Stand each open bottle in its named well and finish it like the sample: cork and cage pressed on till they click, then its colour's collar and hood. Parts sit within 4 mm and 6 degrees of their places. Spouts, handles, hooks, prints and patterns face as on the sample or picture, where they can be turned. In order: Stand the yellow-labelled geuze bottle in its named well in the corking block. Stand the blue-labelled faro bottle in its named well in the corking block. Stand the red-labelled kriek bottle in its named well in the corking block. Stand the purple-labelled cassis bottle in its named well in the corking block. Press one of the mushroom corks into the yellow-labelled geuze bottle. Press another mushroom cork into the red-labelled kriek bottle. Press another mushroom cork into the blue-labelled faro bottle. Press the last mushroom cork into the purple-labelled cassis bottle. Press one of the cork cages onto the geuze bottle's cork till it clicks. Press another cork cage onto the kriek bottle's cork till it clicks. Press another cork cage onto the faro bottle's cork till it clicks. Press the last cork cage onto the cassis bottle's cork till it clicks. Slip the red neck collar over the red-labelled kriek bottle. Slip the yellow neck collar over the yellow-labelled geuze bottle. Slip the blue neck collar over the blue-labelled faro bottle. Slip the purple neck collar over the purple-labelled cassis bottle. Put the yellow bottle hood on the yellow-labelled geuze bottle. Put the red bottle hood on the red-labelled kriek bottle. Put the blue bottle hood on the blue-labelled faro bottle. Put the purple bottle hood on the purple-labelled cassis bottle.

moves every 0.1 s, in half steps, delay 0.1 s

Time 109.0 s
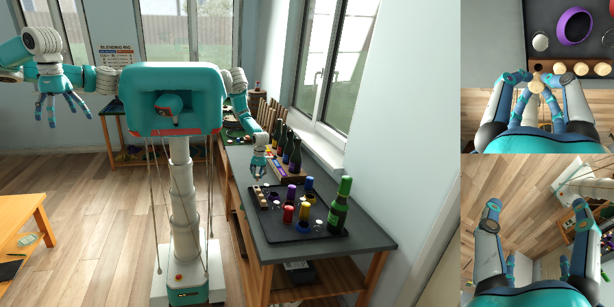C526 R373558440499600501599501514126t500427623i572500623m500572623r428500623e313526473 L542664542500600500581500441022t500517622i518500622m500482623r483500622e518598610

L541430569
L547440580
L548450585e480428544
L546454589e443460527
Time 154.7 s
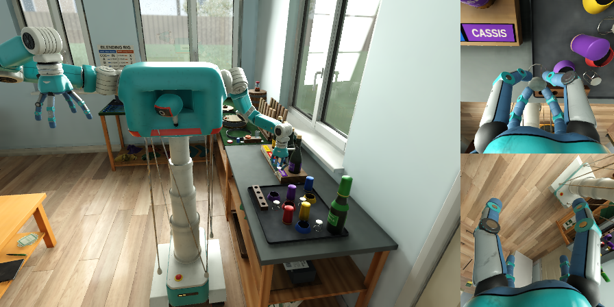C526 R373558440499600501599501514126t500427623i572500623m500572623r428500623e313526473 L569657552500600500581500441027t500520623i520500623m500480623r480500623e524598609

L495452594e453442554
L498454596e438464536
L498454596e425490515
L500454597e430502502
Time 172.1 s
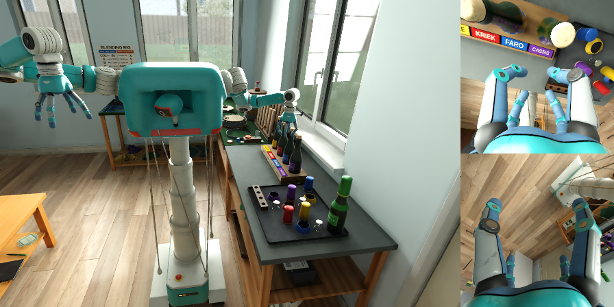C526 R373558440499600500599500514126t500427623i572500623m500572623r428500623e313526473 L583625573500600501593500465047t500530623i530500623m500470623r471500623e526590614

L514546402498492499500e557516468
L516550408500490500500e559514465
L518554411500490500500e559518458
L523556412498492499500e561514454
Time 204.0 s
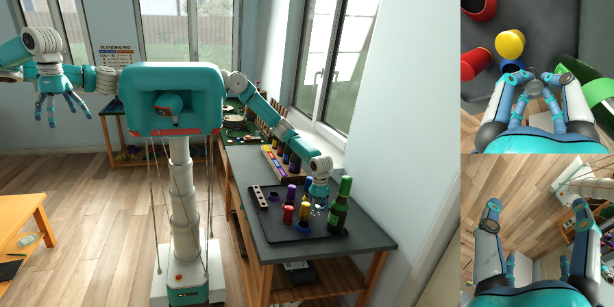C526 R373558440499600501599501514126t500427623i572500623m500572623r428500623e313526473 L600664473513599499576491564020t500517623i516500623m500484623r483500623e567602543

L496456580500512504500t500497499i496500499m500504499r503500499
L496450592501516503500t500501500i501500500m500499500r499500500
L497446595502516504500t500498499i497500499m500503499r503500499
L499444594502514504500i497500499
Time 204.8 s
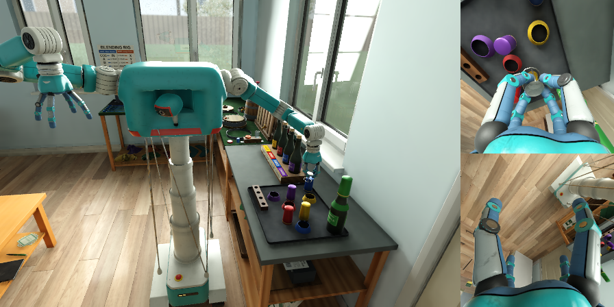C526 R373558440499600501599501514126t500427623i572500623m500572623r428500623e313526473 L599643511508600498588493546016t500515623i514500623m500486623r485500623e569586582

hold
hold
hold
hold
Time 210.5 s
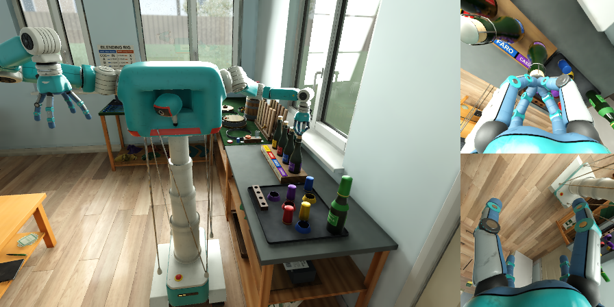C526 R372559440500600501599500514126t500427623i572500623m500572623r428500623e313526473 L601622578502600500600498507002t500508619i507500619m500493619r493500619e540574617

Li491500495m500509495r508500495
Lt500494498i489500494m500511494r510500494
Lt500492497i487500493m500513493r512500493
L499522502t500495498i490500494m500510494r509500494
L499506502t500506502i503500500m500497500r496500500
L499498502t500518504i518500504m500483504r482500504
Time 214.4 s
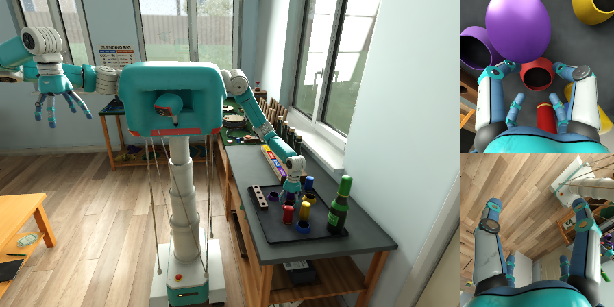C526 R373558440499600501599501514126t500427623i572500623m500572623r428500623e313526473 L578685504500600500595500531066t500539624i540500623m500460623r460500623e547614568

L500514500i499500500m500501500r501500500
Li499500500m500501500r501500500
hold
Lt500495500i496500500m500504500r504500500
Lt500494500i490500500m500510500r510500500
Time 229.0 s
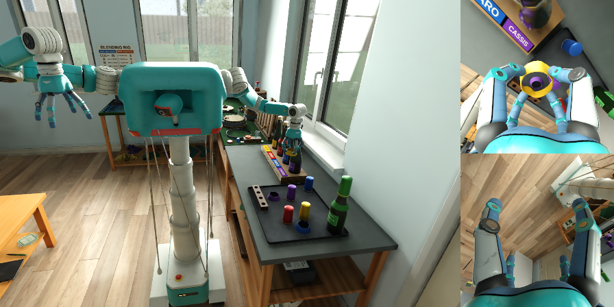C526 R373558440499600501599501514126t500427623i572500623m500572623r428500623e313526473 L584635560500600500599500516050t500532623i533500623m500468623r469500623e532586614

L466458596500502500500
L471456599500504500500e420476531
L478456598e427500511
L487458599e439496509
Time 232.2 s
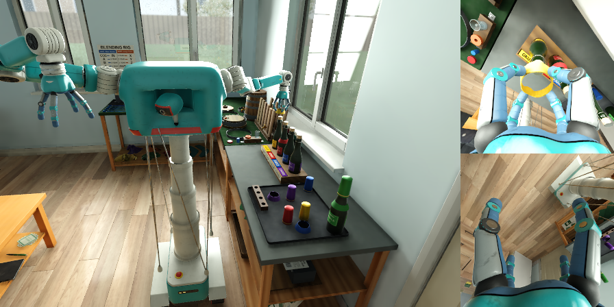C526 R373558444499600501599500515126t500427623i572500623m500572623r428500623e313526477 L589612661500600500600500507050t500531623i532500623m500468623r469500623e525570629

hold
Lm501502500
hold
hold
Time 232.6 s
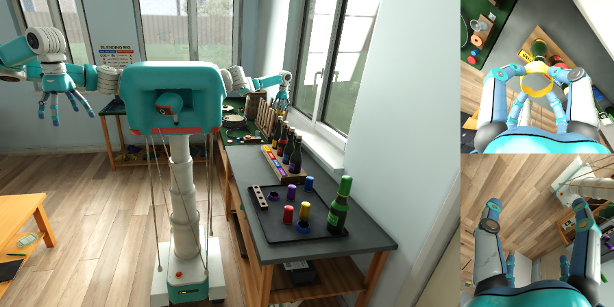C526 R373558444499600501599500515126t500427623i572500623m500572623r428500623e313526477 L589612661500600500600500507050t500531623i532500623m500468623r469500623e525570629

L506516501
L510532499
L506548497
L503562499
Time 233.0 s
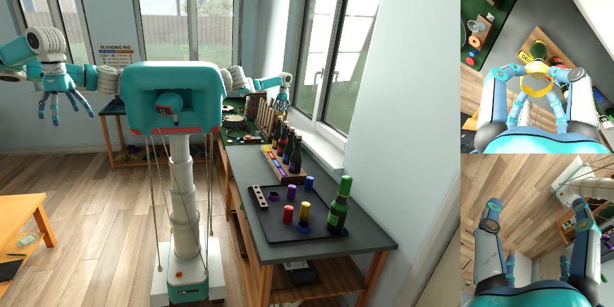C526 R373558444499600501599500515126t500427623i572500623m500572623r428500623e313526477 L590617661500600500600500507050t500531623i532500623m500468623r469500623e526572627

L499568502
L499568502e507534483
L498566499
L500560500
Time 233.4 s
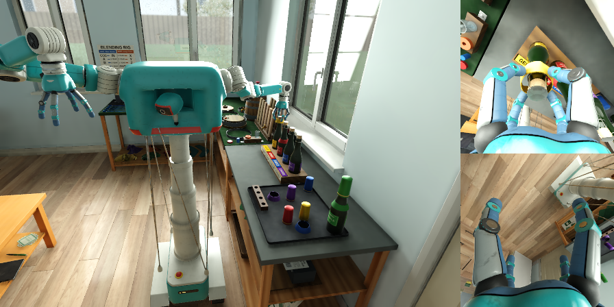C526 R373558444499600500599500515126t500427623i572500623m500572623r428500623e313526477 L590633661500600500600500507050t500531623i532500623m500468623r469500623e528579624

L500548500
L500532500
L500516500
hold
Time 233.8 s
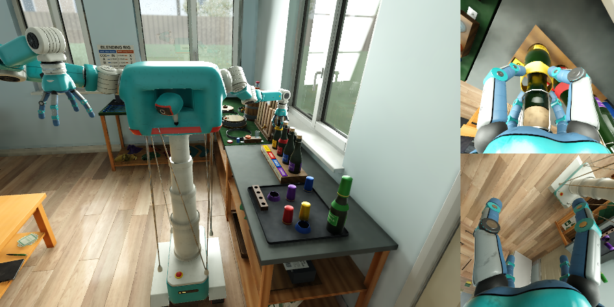C526 R373558444499600501599501515126t500427623i572500623m500572623r428500623e313526477 L590642661500600500600500507050t500531623i532500623m500468623r469500623e529581623

Lt500499500
hold
Li499500500
Lt500500499m500501500r501500500
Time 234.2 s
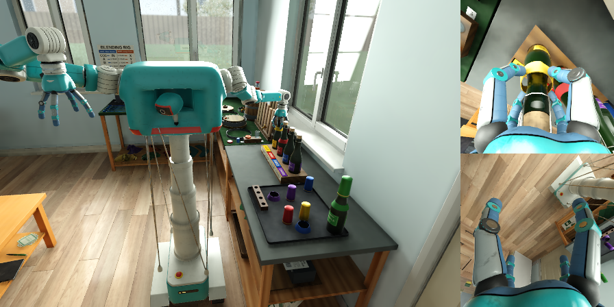C526 R373558444499600501599501515126t500427623i572500623m500572623r428500623e313526477 L590643661500600500600500507050t500531623i532500623m500468623r469500623e529581623

Lt500501500i501500500m500499500r499500500
Lt500502500i502500500m500498500r498500500
Lt500501500i501500500m500499500r499500500
L500494500t500502500i502500500m500498500r498500500
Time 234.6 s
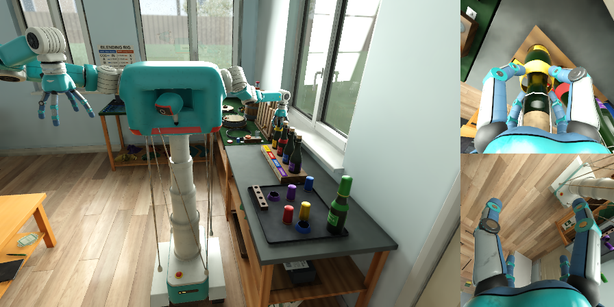C526 R373558444499600501599501515126t500427623i572500623m500572623r428500623e313526477 L590643661500600500600500507053t500533623i534500623m500467623r467500623e529581623

L500488500t500504500i504500500m500496500r496500500
L500470500t500509500i509500500m500491500r491500500
L500448500i507500500m500493500
L500422500e489476515
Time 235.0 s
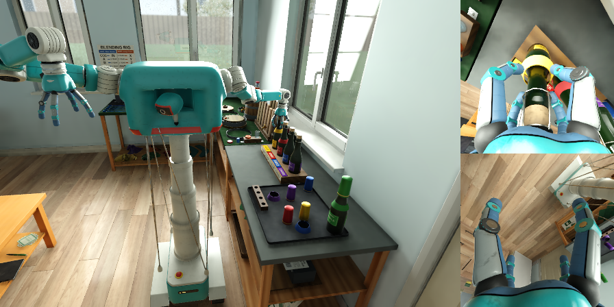C526 R373558444499600501599501515126t500427623i572500623m500572623r428500623e313526477 L590638661500600500600500507065t500539623i539500623m500461624r462500623e528579624

L500404500e491468516
L500402500e495462518
L500408496e496462516
L493432475
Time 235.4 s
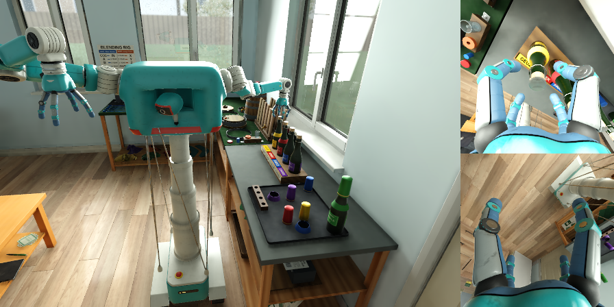C526 R373558444499600501599501515126t500427623i572500623m500572623r428500623e313526477 L590618661500600500600500507070t500542623i542500623m500459623r458500623e526571628

L486456453500498500500
L476482424
L471500405500496500500e452544491
L470512395e459554483
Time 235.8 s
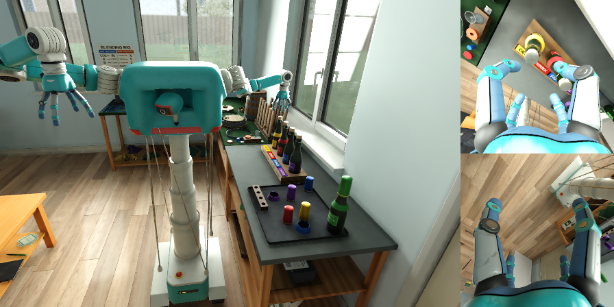C526 R373558444499600500599501515126t500427623i572500623m500572623r428500623e313526477 L586611649500600501600500508070t500542623i542500623m500459623r458500623e517576628

L474514393497496501500e468552479
L476516392497496501500e478548478
L483518393500496500500e487542479
L486518391500496500500e491524488
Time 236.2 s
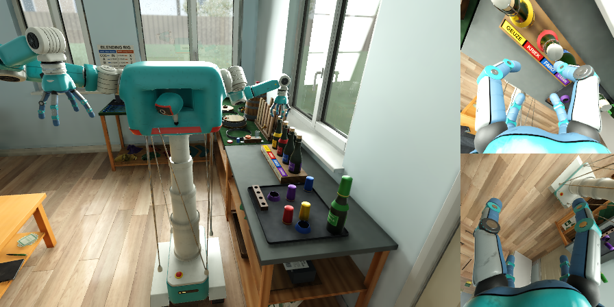C526 R373558444499600500599501515126t500427623i572500623m500572623r428500623e313526477 L580614625500600500599500512070t500542623i542500623m500459623r458500623e511586623

L488516392e496516491
L490518393499496502500e506508494
L491518391e517512491
L492518392498496499500e525508493
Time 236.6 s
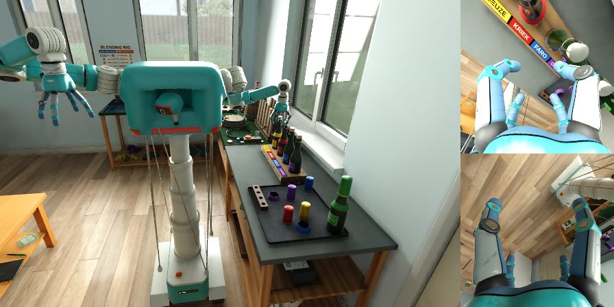C526 R373558444499600500599500515126t500427623i572500623m500572623r428500623e313526477 L577618601500600501599500514070t500542623i542500623m500459623r458500623e512589622

L497520392498496499500e534500497
L497522392500496500500e547504490
L499524393498496499500e556510483
L502526395498496499500e563510478
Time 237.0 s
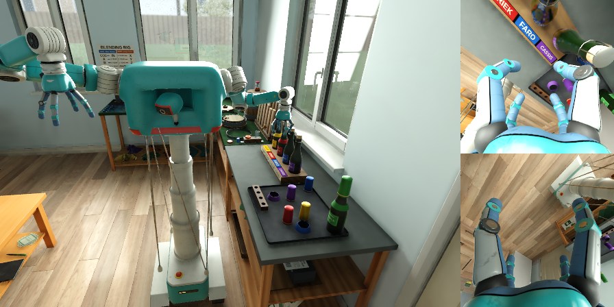C526 R373558444499600500599500515126t500427623i572500623m500572623r428500623e313526477 L576623577500600500599500517070t500542623i542500623m500459623r458500623e522590619

L503528394500496500500e574504475
L505530395500496500500e581500468
L507534398497496501500e581502459
L510536398497496501500e583502451
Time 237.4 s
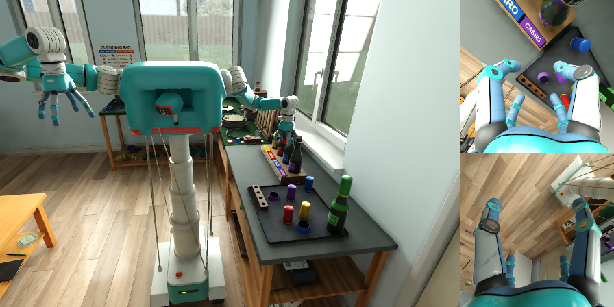C526 R373558444499600500599500515126t500427623i572500623m500572623r428500623e313526477 L577630554500600500598500520070t500542623i542500623m500459623r458500623e540591612

L510538398500496500500e584500442
L512540399500496500500e575506432
L513542401500496500500
L513542401498496499500
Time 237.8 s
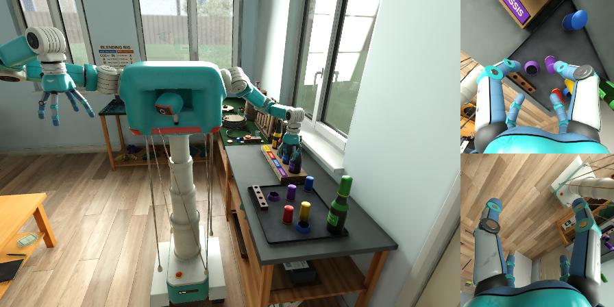C526 R373558444499600500599500515126t500427623i572500623m500572623r428500623e313526477 L579639531499600500597500523070t500542623i542500623m500459623r458500623e556593597

L514540400498496499500
L514540400
L514538400500498500500
L513536397500496500500
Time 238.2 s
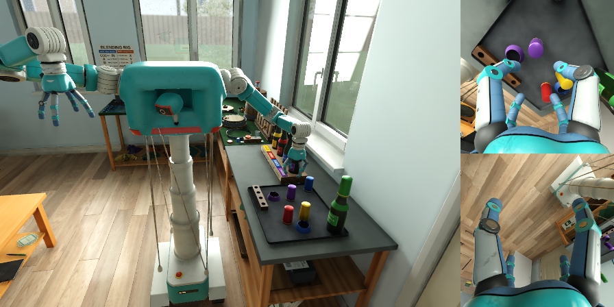C526 R373558444499600500599501515126t500427623i572500623m500572623r428500623e313526477 L582649509499600500597501525070t500542623i542500623m500459623r458500623e563601576

L512534399498496499500
L510536398498496499500
L510538398
R499498502 L510544402500498500500e487516394
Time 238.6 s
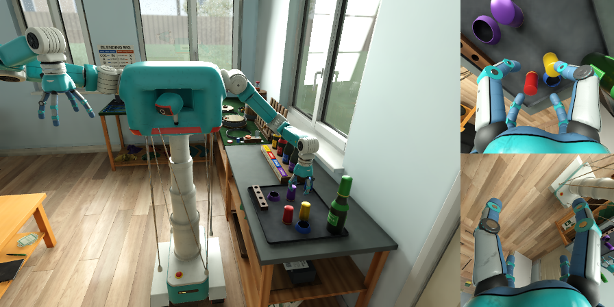C526 R373558444499600500599501515126t500427623i572500623m500572623r428500623e313526477 L585657486500600500596500528070t500542623i542500623m500459623r458500623e564605553

L508554413498496499500
L504570440498496499500
L503578470
L501568489500498500500
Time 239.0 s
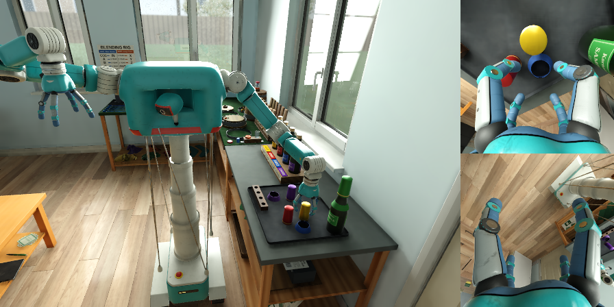C526 R373558444499600501599500515126t500427623i572500623m500572623r428500623e313526477 L586671469499600500595501531070t500542623i542500623m500459623r458500623e559607536

L500550500
L499526502498498499500
hold
L501498503
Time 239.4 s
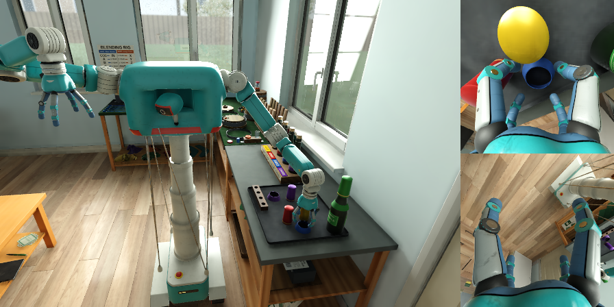C526 R373558444499600501599500515126t500427623i572500623m500572623r428500623e313526477 L587681468499600499595501532070t500542623i542500623m500459623r458500623e557608533

hold
hold
hold
hold
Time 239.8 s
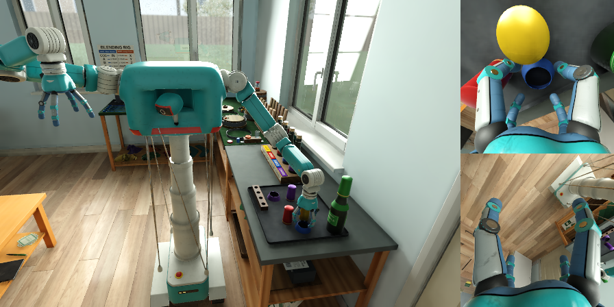C526 R373558444499600501599501515126t500427623i572500623m500572623r428500623e313526477 L587681469500600499595501532070t500542623i542500623m500459623r458500623e557608533

hold
hold
L499510497t500498500i498500500m500502500r502500500
L499522495
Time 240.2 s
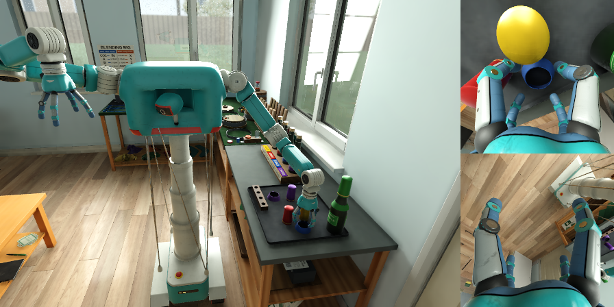C526 R373558444499600501599501515126t500427623i572500623m500572623r428500623e313526477 L587681469500600499595501532070t500542623i542500623m500459623r458500623e557608532

L499526495t500499500
L498522499t500498500i497500500m500503500r503500500
L499512502t500498500i498500500m500502500r502500500
Li498500500m500503500r502500500
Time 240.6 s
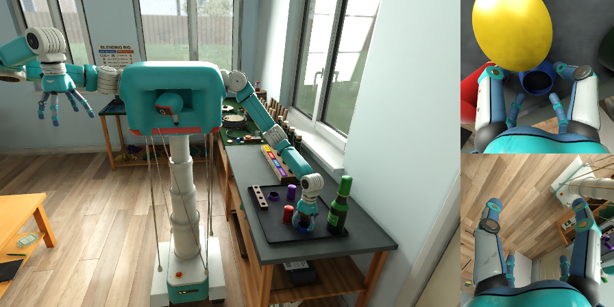C526 R373558444499600501599501515126t500427623i572500623m500572623r428500623e313526477 L586687468499600499595501532066t500540623i540500623m500461624r461500623e556608529

Lm500500499
Lt500496500i496500500m500505500r504500500
Lt500490500i490500500m500505500r505500500
Lt500495500i495500500m500505500r505500500
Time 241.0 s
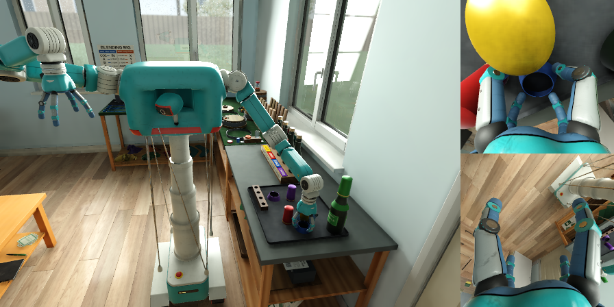C526 R373558444499600501599501515126t500427623i572500623m500572623r428500623e313526477 L587687468500600499595501532060t500537623i537500623m500464623r463500623e556608529

Lt500494500i495500500m500505500r505500500
Lt500499500i496500500m500501500r506500500
Lt500498499i497500499m500502499r502500499
Li498500499
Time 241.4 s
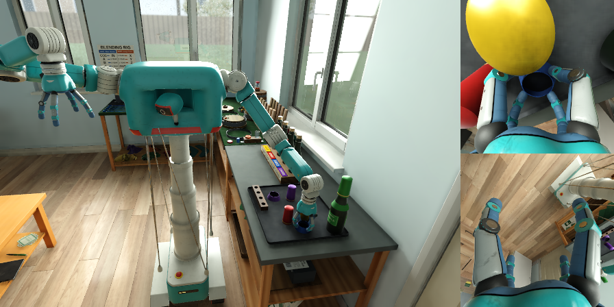C526 R373558444499600501599501515126t500427623i572500623m500572623r428500623e313526477 L587687468500600499595501532053t500532624i532500624m500466624r467500624e556608529

Lt500498499
hold
hold
L500474500
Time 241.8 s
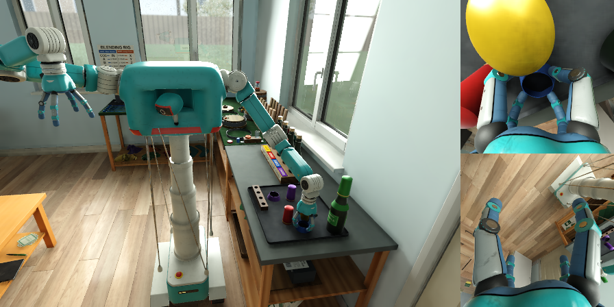C526 R373558444499600501599501515126t500427623i572500623m500572623r428500623e313526477 L587687468500600499595501532052t500532623i531500623m500467623r466500623e556608529

L500448500
L500422500
L500404504500502500500e520490530
L499400522500504500500
